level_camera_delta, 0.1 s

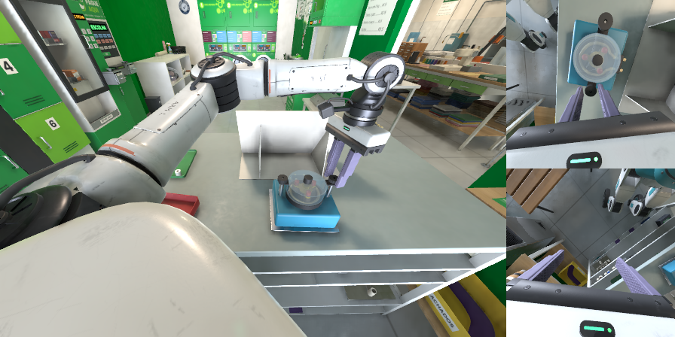R 466 184 -114, 0 100 0, -67 0 74, 128. L 228 316 351, 0 100 0, -31 0 95, 36. Base. Head 48 39. Camera 1322, 0 63 78, 100 0 0

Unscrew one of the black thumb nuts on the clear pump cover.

R500499500 L500500500500520500500 B500500500
